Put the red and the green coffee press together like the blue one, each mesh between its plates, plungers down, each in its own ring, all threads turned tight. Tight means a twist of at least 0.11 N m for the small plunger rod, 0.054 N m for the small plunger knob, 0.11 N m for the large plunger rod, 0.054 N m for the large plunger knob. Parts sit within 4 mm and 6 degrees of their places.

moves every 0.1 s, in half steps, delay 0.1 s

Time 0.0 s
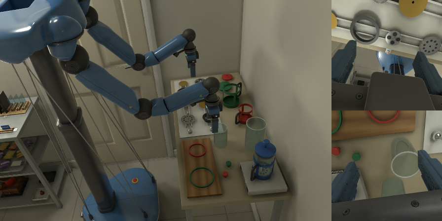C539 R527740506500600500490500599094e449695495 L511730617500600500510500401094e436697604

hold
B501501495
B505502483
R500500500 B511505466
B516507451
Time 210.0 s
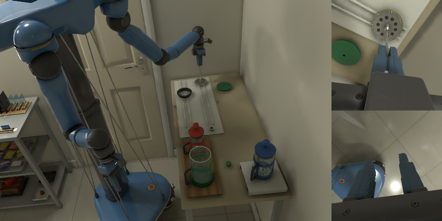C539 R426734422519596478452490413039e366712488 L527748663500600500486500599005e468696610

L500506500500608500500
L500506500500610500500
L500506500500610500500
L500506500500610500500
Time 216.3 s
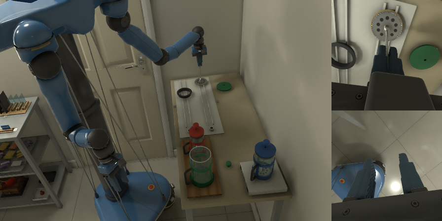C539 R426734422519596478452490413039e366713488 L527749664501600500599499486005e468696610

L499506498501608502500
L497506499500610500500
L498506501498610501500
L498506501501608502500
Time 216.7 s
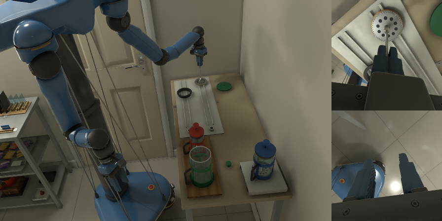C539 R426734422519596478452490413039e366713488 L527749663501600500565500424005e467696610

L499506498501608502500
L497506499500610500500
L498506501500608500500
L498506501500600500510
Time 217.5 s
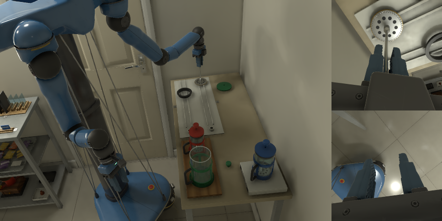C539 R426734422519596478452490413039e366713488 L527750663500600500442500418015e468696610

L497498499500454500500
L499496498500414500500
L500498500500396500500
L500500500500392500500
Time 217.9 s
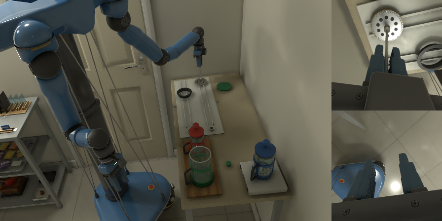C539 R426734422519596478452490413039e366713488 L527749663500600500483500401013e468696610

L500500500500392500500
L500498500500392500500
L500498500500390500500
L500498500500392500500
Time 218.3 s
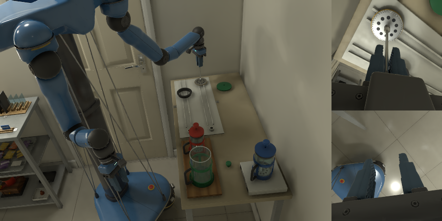C539 R426734422519596478452490413039e366713488 L527749663500600500561500421013e468696610

L500498500500392500500
L500498500500392500500
L500500500500392500500
L498500501502392499500
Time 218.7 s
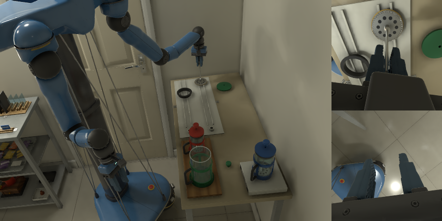C539 R426734422519596478452490413039e366713488 L527749663500600500600500492013e468696610

L498498501502392499500
L500498500500392500500
L500498500500392500500
L500500500500392500500
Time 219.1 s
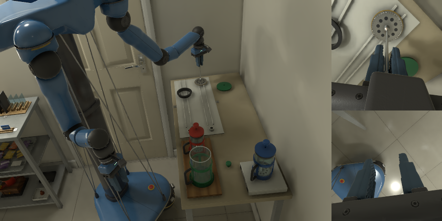C539 R426734422519596478452490413039e366713488 L527749664500600500580500560013e468696610

L500500500500392500500
L500498500500392500500
L500498500500392500500
L500498500500398500487
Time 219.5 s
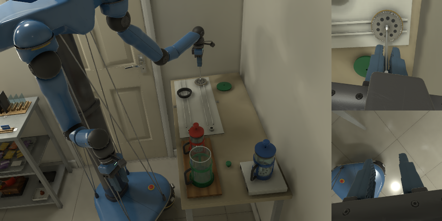C539 R426734422519596478452490413039e366713488 L527749663500600500500500600013e468696610

L500500500500438500500
L500500500500478500500
hold
hold
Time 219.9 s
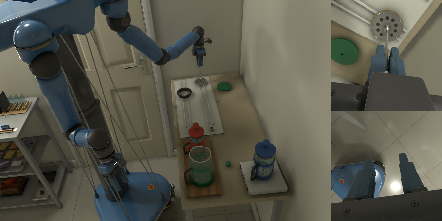C539 R426734422519596478452490413039e366713488 L527749663500600500462500593006e468696610

hold
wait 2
L500502500500546500500
L500504500500592500500
L500506500500608500500
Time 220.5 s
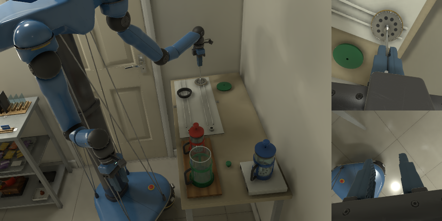C539 R426734422519596478452490413039e366712488 L527749663500600500496500600005e468696610

L500506500499608498500
L500506500499608498500
L500506500500610500500
L500506500500610500500
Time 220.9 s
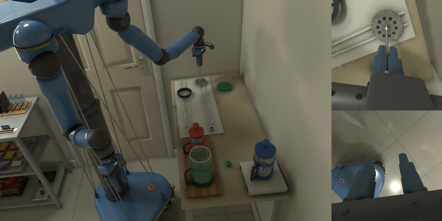C539 R426734422519596478452490413039e366712488 L527749663500600500571500571005e468696610

L500506500500610500500
L500506500500608500500
L500506500500608500500
L500506500498610501500
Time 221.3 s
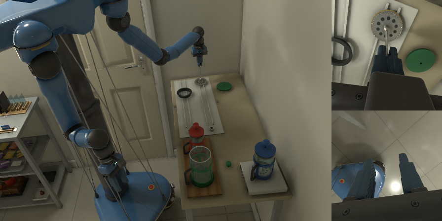C539 R426734422519596478452490413039e366713488 L527749664500600500600500496005e468696610

L499506498498608501500
L497506499500608500500
L497506499500610500500
L500506500498610501500
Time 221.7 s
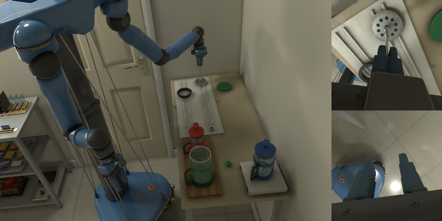C539 R426734422519596478452490413039e366713488 L527749663501600500565500424005e467696610

L500506500499608503500
L499506498500608500500
L497506499500610500500
L498506501500610500500
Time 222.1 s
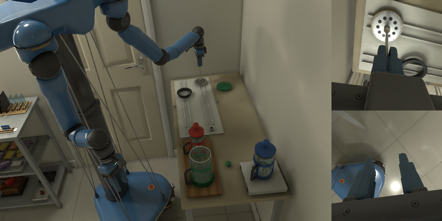C539 R426734422519596478452490413039e366713488 L527749663501600500487500401005e468696610

L500506500501602502510
L500506500501562502508
L498506501500522500500
hold
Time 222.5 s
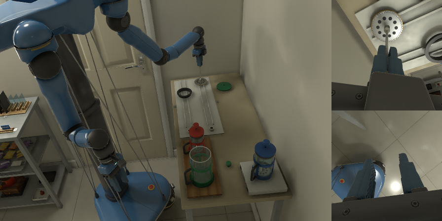C539 R426734422519596478452490413039e366713488 L527750663500600500442500418016e468696610

L500500500500492500500
L499498498500454500500
L499498498500414500500
L499498498500396500500
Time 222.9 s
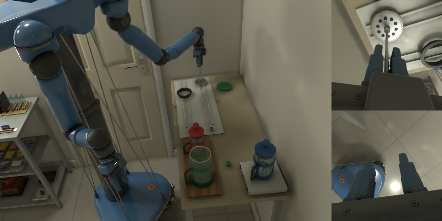C539 R426734422519596478452490413039e366713488 L527750663500600500473500404015e467696610

L500498500500392500500
L500500500500390500500
L500500500500392500500
L500500500500392500500
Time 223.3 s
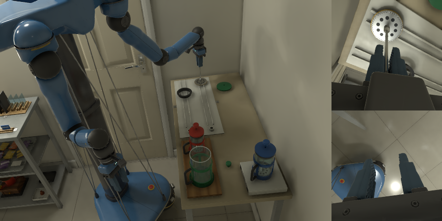C539 R426734422519596478452490413039e366713488 L527750663500600500553500415013e467696610

L500498500498392501500
L500498500500392500500
L498498501500392500500
L500500500500392500500
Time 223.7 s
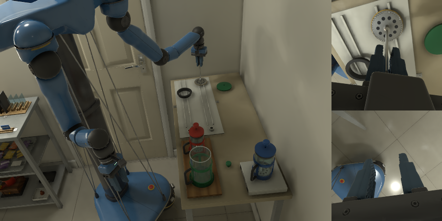C539 R426734422519596478452490413039e366713488 L527749663500600500598500481013e468696610

L500500500500392500500
L500498500500392500500
L500498500500392500500
L500498500500392500500
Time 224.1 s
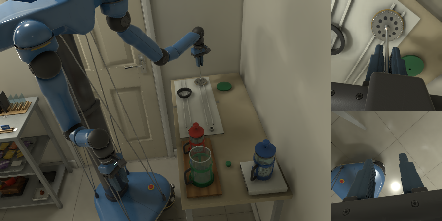C539 R426734422519596478452490413039e366713488 L527749663500600500580500560013e468696610

L500498500500392500500
L500498500500390500500
L500500500500390500500
L498500501500392500500
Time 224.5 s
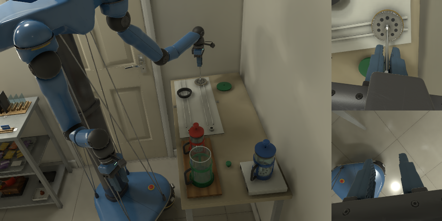C539 R426734422519596478452490413039e366713488 L527749663500600500510500600013e468696610

L498498501502400499487
L500498500500438500500
hold
L500500500500498500500
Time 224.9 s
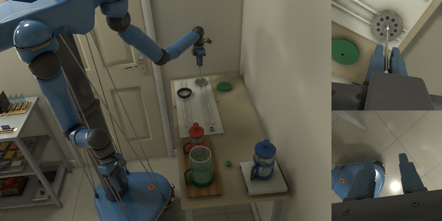C539 R426734422519596478452490413039e366713488 L527749663500600500463500593006e468696610

hold
hold
L500500500500500500500
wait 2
L500504500500546500500
L500506500500592500500
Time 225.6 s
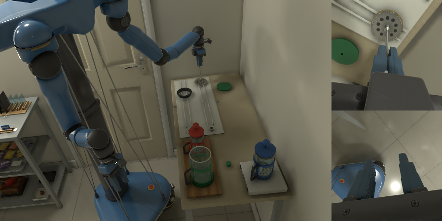C539 R426734422519596478452490413039e366712488 L527749663500600500467500594005e468696610

L500506500500606500500
L500506500500608500500
L500506500500610500500
L500506500500610500500
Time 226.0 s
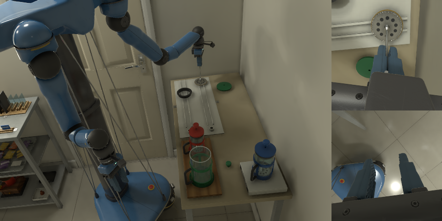C539 R426734422519596478452490413039e366712488 L527749663500600500536500593005e468696610

L500506500500610500500
L500506500500610500500
L500506500500610500500
L500506500500610500500
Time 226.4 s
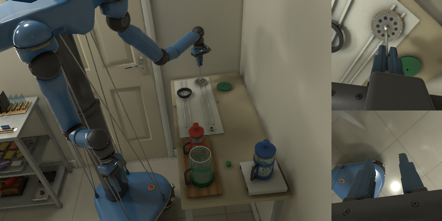C539 R426734422519596478452490413039e366713488 L527749664500600500596500527005e468696610

L500506500500608500500
L500506500500610500500
L500506500500610500500
L500506500500608500500
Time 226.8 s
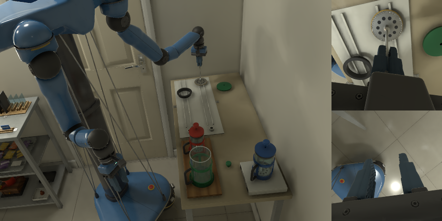C539 R426734422519596478452490413039e366713488 L527749664500600500590500456005e468696610

L500506500500610500500
L500506500500610500500
L500506500500608500500
L500506500500610500500
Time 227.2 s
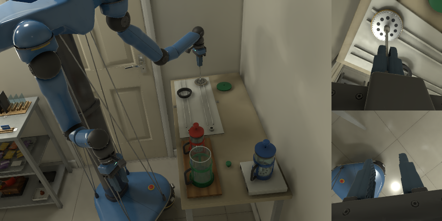C539 R426734422519596478452490413039e366713488 L527749663500600500519500402005e468696610

L500506500500610500500
L500506500500602500510
L500506500500564500508
L500506500500524500500
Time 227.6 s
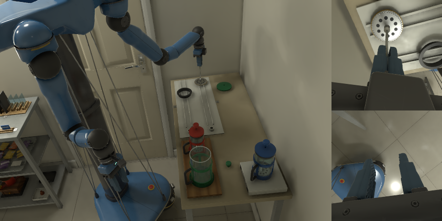C539 R426734422519596478452490413039e366713488 L527749663500600500446500416005e468696610

hold
hold
L500502500
L498500501500492500500
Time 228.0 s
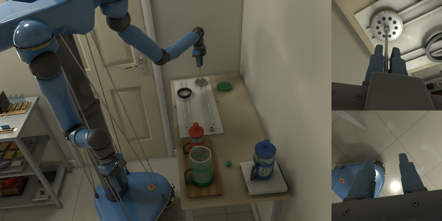C539 R426734422519596478452490413039e366713488 L527750663500600500442500418013e468696610

L497498499500454500500
L499498498500414500500
L500498500500396500500
L500498500500392500500
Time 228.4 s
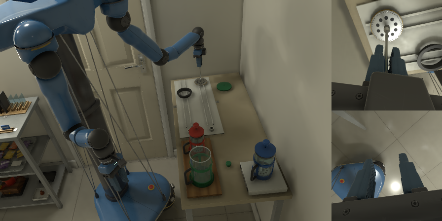C539 R426734422519596478452490413039e366713488 L527750663500600500483500401013e468696610

L500500500500392500500
L500500500500392500500
L500498500500390500500
L500498500500390500500
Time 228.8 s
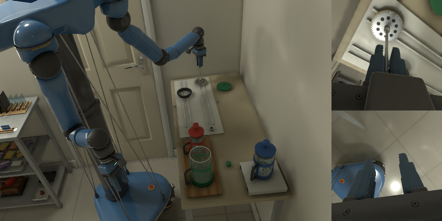C539 R426734422519596478452490413039e366713488 L527750663500600500561500421013e467696610

L500498500500392500500
L500500500500392500500
L500500500500392500500
L500498500500392500500
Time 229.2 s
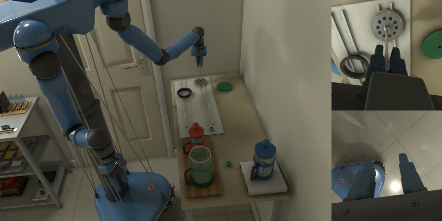C539 R426734422519596478452490413039e366713488 L527750663500600500600500492013e468696610

L500498500500392500500
L500498500500392500500
L498498501500392500500
L498498501500392500500
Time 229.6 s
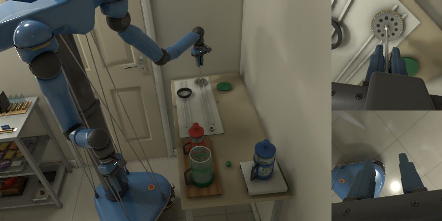C539 R426734422519596478452490413039e366713488 L527749663500600500573500568013e468696610

L500500500500392500500
L500500500502392499500
L500498500502392499500
L500498500500400500487
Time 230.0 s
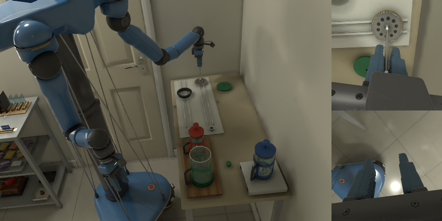C539 R426734422519596478452490413039e366713488 L527749664500600500500500600013e468696610

L500500500500438500500
hold
L500500500500498500500
hold
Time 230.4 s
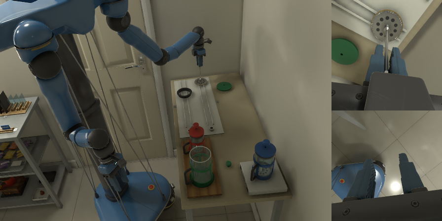C539 R426734422519596478452490413039e366713488 L527749664500600500463500593007e468696610

hold
hold
hold
L500502500500546500500
L500506500500592500500
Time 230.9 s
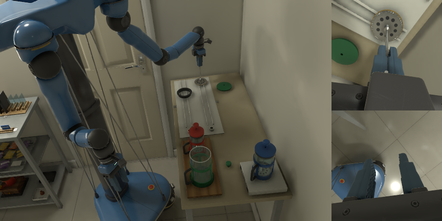C539 R426734422519596478452490413039e366712488 L527749664500600500476500597005e468696610

L499506498500606500500
L500506500500608500500
L500506500500610500500
L500506500500610500500
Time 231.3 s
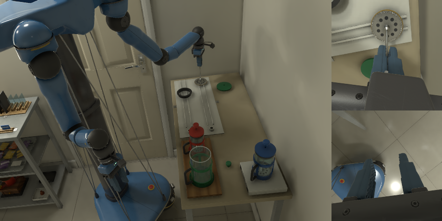C539 R426734422519596478452490413039e366712488 L527749664500600500555500584005e468696610

L500506500500608500500
L500506500500608500500
L500506500500610500500
L500506500500610500500
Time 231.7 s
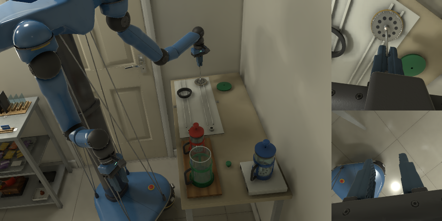C539 R426734422519596478452490413039e366713488 L527749664500600500599500517005e468696610

L500506500500610500500
L500506500500608500500
L500506500500608500500
L500506500500610500500
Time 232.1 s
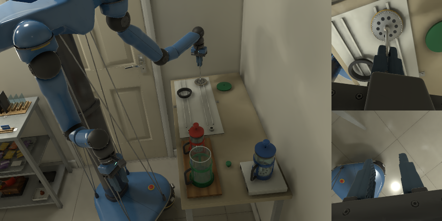C539 R426734422519596478452490413039e366713488 L527749664500600500579500439005e468696610

L500506500500610500500
L500506500500610500500
L500506500500610500500
L500506500500608500500
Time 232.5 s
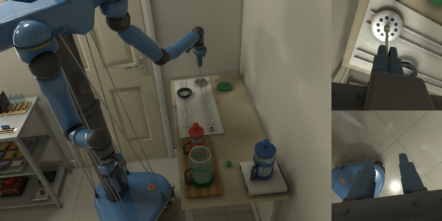C539 R426734422519596478452490413039e366713488 L527749664500600500508500400005e468696610

L500506500500608500500
L499506498500602500500
L499506498500564500500
hold
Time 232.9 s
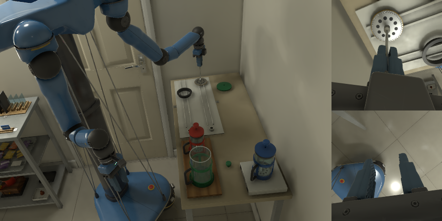C539 R426734422519596478452490413039e366713488 L527749663500600500444500417006e468696610

L500504500500504500500
hold
L500504500500502500518
hold
hold
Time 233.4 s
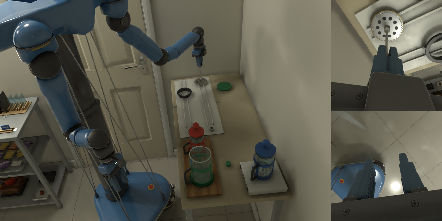C539 R426734422519596478452490413039e366713488 L527749663500600500442500418005e468696610

hold
L500502500
hold
L501498497
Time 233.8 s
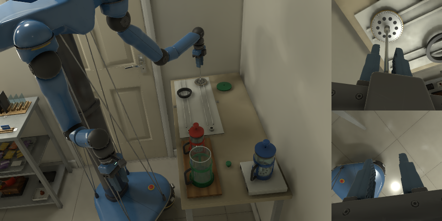C539 R426734422519596478452490413039e366713488 L527750664500600500442500418024e468696610

L518494486
L537488476504502503500
L552480475511510508500
L558468481521520514516
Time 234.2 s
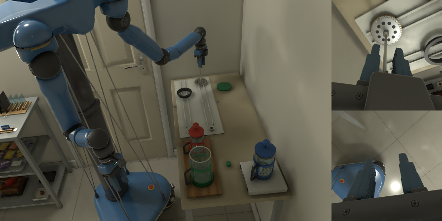C539 R426733422519596478452490413039e366713488 L532748660499600502441501419024e472694608

L543444487530530523500
L520422492534536530500
L482424500531534529500
L452438507526528527500
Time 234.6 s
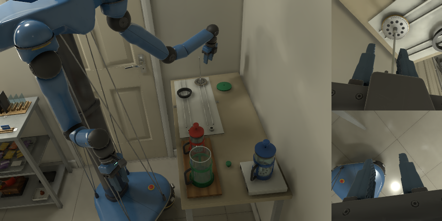C539 R426734422519596478452490413039e366712488 L540735658484595526423505436040e479692603

L445462511518520522500
L456480512513512516500
L475494509506506508500
L492500502
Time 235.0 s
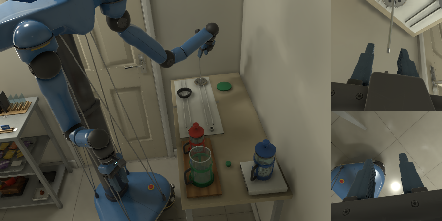C539 R426734422519596478452490413039e366713488 L530727659476588540415501447040e476695600

hold
hold
L493518508
L489536517
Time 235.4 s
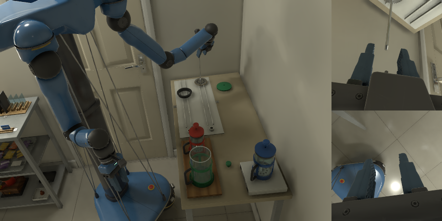C539 R426734422519596478452490413039e366712488 L529728660475588541414500448040e475696599

L487540518
L491534516
L492530515
L493526513
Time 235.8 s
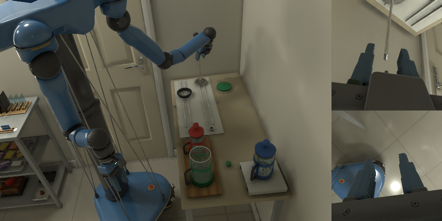C539 R426733422519596478452490413039e366713488 L527736664475588541415500448040e473697600

L495516507
hold
hold
L500498500500500500460
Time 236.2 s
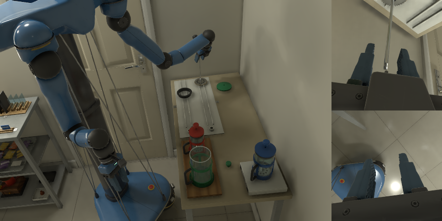C539 R426734422519596478452490413039e366713488 L526739665475588541415500448040e472697601

hold
hold
hold
hold
hold
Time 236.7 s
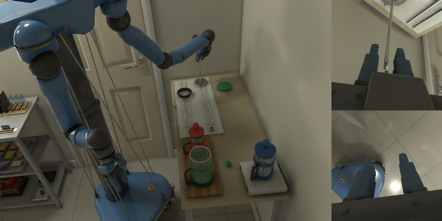C539 R426734422519596478452490413039e366713488 L526739665475588541415500448013e472697601

hold
hold
L500496500
L500478500
L500458500
